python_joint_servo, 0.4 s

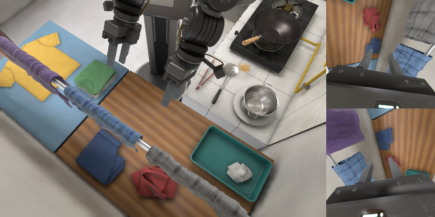R joints 146 -12 -116 99 -69 22 126, 514 -2 1244, 53 -23 -82, -75 32 -58, 45. L joints 128 35 -105 105 -65 6 51, 606 187 1244, 52 -23 -82, 75 -33 57, 45. Torso joints 778. Base. Camera 841 224 1751, -37 -9 -93, -22 98 -1
right.servo_j([2.550, -0.216, -2.021, 1.724, -1.210, 0.386, 2.203])
right.gripper.move(0.045)
left.servo_j([2.232, 0.608, -1.825, 1.839, -1.140, 0.098, 0.893])
left.gripper.move(0.045)
torso.move(0.778)
base.move(0.000, 0.000, 0.000)

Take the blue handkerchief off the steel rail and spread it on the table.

right.servo_j([2.546, -0.218, -2.023, 1.727, -1.208, 0.381, 2.208])
left.servo_j([2.227, 0.611, -1.826, 1.847, -1.137, 0.090, 0.896])
torso.move(0.820)
